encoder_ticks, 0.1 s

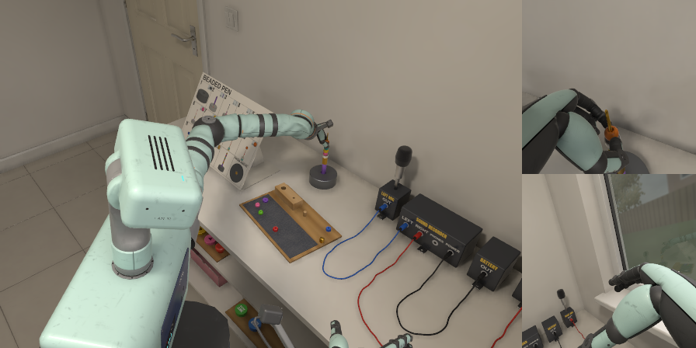R joints 0 130 36 137 -144 32 -29, 434 -111 438, 36 82 -44, 93 -30 21, 81, tips 13 -10 103, 18 89 104, 3 90 105. L joints -12 89 13 74 68 -57 122, 416 779 162, 57 7 -82, 12 -99 0, 8, tips 15 -24 91, 15 -52 92, 6 -37 56. Torso joints 223. Base. Camera 318 -456 981, -8 78 -62, 99 10 0
2047,3527,2456,3606,415,2408,1720,81,13,-10,103,18,89,104,3,90,105,1909,3065,2195,2886,2818,1399,3433,8,15,-24,91,15,-52,92,6,-37,56,223,0,0,2048

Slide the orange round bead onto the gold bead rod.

2047,3527,2456,3606,415,2408,1720,81,13,-10,103,18,89,104,3,90,105,1910,3065,2193,2887,2817,1398,3434,14,14,-19,91,14,-57,91,6,-37,58,223,0,0,2048
